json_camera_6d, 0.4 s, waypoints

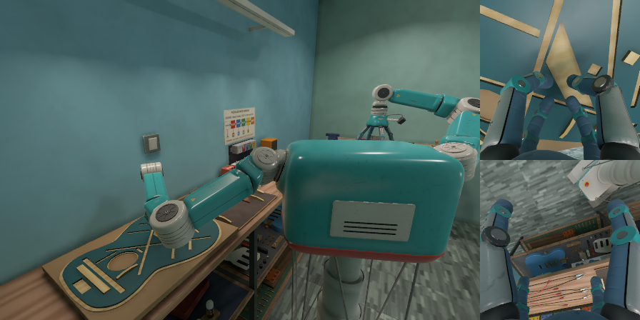R 595 -74 976, 1 96 28, -99 -3 14, 126, tips 0 -73 123, 72 0 123, 0 72 123, -72 0 123. L -313 250 848, 1 96 27, 21 -27 94, 26, tips 0 20 123, 20 0 123, 0 -19 123, -19 0 123. Base. Camera 556, -2 -96 -28
{"right": {"position": [0.595, -0.074, 0.976], "rotation": [-0.144, 0.275, -0.951, -0.990, -0.026, 0.142], "gripper": 0.126, "thumb": [0.000, -0.073, 0.123], "index": [0.072, 0.000, 0.123], "middle": [0.000, 0.072, 0.123], "ring": [-0.072, 0.000, 0.123]}, "left": {"position": [-0.313, 0.250, 0.848], "rotation": [-0.979, -0.044, 0.201, 0.206, -0.266, 0.942], "gripper": 0.026, "thumb": [0.000, 0.020, 0.123], "index": [0.020, 0.000, 0.123], "middle": [0.000, -0.019, 0.123], "ring": [-0.019, 0.000, 0.123]}, "base": [0.000, 0.000, 0.000]}

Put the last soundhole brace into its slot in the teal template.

{"right": {"position": [0.595, -0.074, 0.977], "rotation": [-0.143, 0.275, -0.951, -0.990, -0.026, 0.142], "gripper": 0.126, "thumb": [0.000, -0.073, 0.123], "index": [0.072, 0.000, 0.123], "middle": [0.000, 0.072, 0.123], "ring": [-0.072, 0.000, 0.123]}, "left": {"position": [-0.240, 0.208, 0.989], "rotation": [-0.903, -0.099, 0.418, 0.429, -0.254, 0.867], "gripper": 0.027, "thumb": [0.000, 0.020, 0.123], "index": [0.021, 0.000, 0.123], "middle": [0.000, -0.020, 0.123], "ring": [-0.020, 0.000, 0.123]}, "base": [0.000, 0.000, -0.001]}
